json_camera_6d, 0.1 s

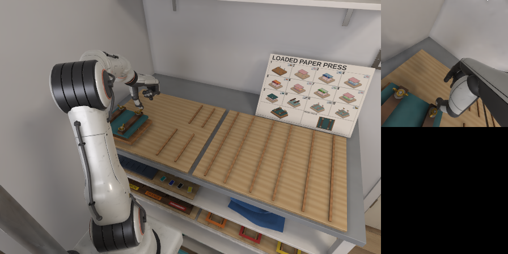R -218 -121 1129, 6 73 68, 44 -63 64, 37, tips 21 29 173, 21 112 176, 9 62 105, -14 57 94, -30 55 85. Base. Camera 742, -5 -75 -66
{"arm": {"position": [-0.218, -0.121, 1.129], "rotation": [-0.896, -0.260, 0.361, 0.440, -0.630, 0.640], "gripper": 0.037, "thumb": [0.021, 0.029, 0.173], "index": [0.021, 0.112, 0.176], "middle": [0.009, 0.062, 0.105], "ring": [-0.014, 0.057, 0.094], "little": [-0.030, 0.055, 0.085]}, "base": [0.000, 0.000, 0.000]}

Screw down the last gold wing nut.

{"arm": {"position": [-0.209, -0.110, 1.116], "rotation": [-0.897, -0.258, 0.360, 0.438, -0.632, 0.639], "gripper": 0.035, "thumb": [0.018, 0.030, 0.173], "index": [0.021, 0.112, 0.176], "middle": [0.009, 0.062, 0.106], "ring": [-0.014, 0.057, 0.093], "little": [-0.030, 0.056, 0.084]}, "base": [0.000, 0.000, 0.000]}
